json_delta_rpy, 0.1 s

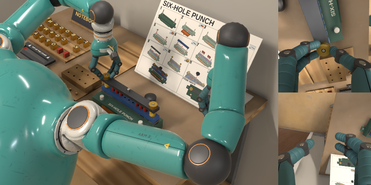R 381 -413 212, 0 0 -100, -25 97 0, 40, tips 0 -29 146, 12 28 146, -12 28 146. L 369 33 113, 0 0 -100, -95 31 0, 17, tips 0 17 145, 12 -16 146, -12 -18 146. Base. Camera -308 -796 909, 55 54 -64, 71 -71 1

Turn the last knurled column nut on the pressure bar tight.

{"left": {"position": {"x": 0.1, "y": 0.5, "z": -0.1}, "rotation": {"roll": 0.0, "pitch": 0.1, "yaw": -12.0}, "grip": 0.02, "thumb": {"thumb_x": 0.0, "thumb_y": -1.8, "thumb_z": 0.0}, "index": {"index_x": 0.0, "index_y": 1.0, "index_z": 0.0}, "middle": {"middle_x": 0.0, "middle_y": 1.0, "middle_z": 0.0}}}
